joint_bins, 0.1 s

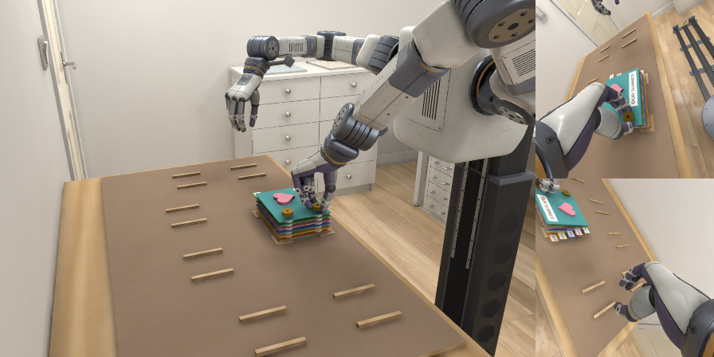R joints 117 93 -113 123 94 -57 -4, 440 -349 148, 0 1 -100, 83 56 0, 34, tips 15 23 124, 24 71 126, 6 72 125, -10 40 66, -21 39 59. L joints 127 28 -144 128 61 -11 49, 412 50 77, 0 0 -100, -39 92 0, 16, tips 15 -28 125, 24 -61 125, 6 -58 125, -10 -43 56, -22 -42 51. Torso joints 672. Base. Camera 815 876 518, -31 -87 -39, -94 34 -2

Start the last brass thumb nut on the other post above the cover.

128 128 128 128 128 128 129 89 128 128 128 128 128 128 128 128 128 128 128 128 128 128 128 130 126 124 126 160 135 92 3 128 128 128 128 128 128 128 128 128 128 128 128 128 128 128 128 128 128 128
